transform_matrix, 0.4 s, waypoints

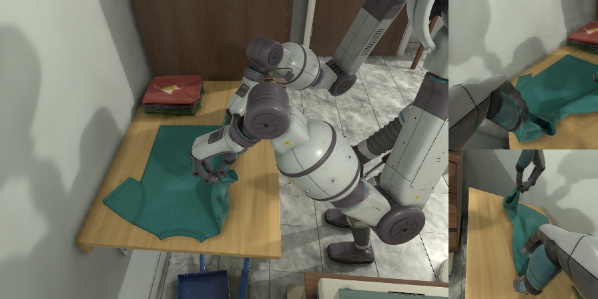R 524 107 825, 0 -1 -100, 64 77 -1, 58, tips 21 18 153, 30 97 154, 6 97 154. L 558 371 916, 1 0 -100, -100 -6 -1, 0, tips 21 -53 151, 30 -70 155, 6 -62 151. Base. Camera 423 820 1491, 16 -67 -72, -98 -16 -7
right matrix: -0.767 0.641 -0.002 0.524 0.641 0.767 -0.006 0.107 -0.003 -0.006 -1.000 0.825; gripper: 0.058; thumb: 0.021 0.018 0.153; index: 0.030 0.097 0.154; middle: 0.006 0.097 0.154
left matrix: 0.064 -0.998 0.011 0.558 -0.998 -0.064 0.004 0.371 -0.004 -0.011 -1.000 0.916; gripper: 0.000; thumb: 0.021 -0.053 0.151; index: 0.030 -0.070 0.155; middle: 0.006 -0.062 0.151
base: 0.000 0.000 0.000

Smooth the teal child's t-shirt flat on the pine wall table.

right matrix: -0.834 0.552 -0.001 0.526 0.552 0.834 -0.006 0.109 -0.003 -0.006 -1.000 0.823; gripper: 0.059; thumb: 0.021 0.019 0.153
left thumb: 0.024 -0.074 0.142; index: 0.029 -0.051 0.147; middle: 0.006 -0.061 0.151
